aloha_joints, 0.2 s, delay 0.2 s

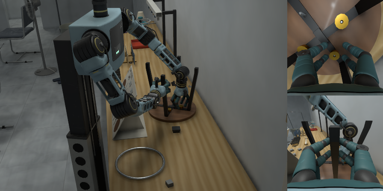R joints 24 1 -90 70 27 19 89, 271 280 251, 16 99 0, 99 -16 0, 12, tips 19 -15 130, 19 14 129, -19 14 129, -19 -14 130. L joints 22 57 -64 74 -120 54 65, 349 422 44, -7 7 -100, 72 69 0, 34, tips 19 25 131, 19 -25 131, -19 -26 131, -19 26 131. Torso joints 917. Base. Camera 531 -1342 1025, -20 87 -46, 98 20 -5
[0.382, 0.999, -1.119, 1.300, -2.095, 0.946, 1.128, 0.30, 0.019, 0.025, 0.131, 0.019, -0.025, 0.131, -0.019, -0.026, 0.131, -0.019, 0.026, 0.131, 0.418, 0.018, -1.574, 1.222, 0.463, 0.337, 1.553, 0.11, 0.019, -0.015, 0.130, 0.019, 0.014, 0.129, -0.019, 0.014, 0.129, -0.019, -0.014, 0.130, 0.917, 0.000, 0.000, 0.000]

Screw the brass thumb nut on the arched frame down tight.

[0.382, 1.056, -1.109, 1.387, -2.088, 0.978, 1.156, 0.30, 0.019, 0.025, 0.131, 0.019, -0.025, 0.131, -0.019, -0.026, 0.131, -0.019, 0.026, 0.131, 0.411, 0.018, -1.568, 1.224, 0.463, 0.334, 1.545, 0.00, 0.018, 0.020, 0.106, 0.019, -0.034, 0.080, -0.019, -0.034, 0.082, -0.019, 0.035, 0.076, 0.918, 0.000, 0.000, 0.001]
